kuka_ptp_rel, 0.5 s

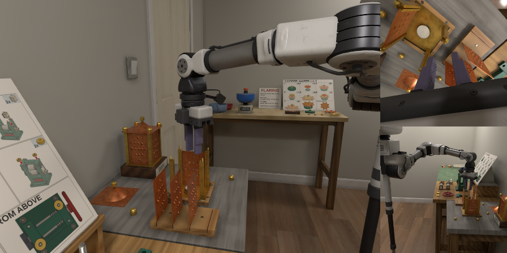R joints -69 109 93 103 -108 -83 -83, 714 145 970, 0 0 -100, -77 63 0, 28. Torso joints 635. Base. Camera 557 794 1188, 24 -94 -23, -97 -24 -2

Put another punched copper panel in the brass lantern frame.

PTP_REL {A1 -8.10, A2 -1.76, A3 0.14, A4 -2.73, A5 1.53, A6 -0.59, A7 -22.20}
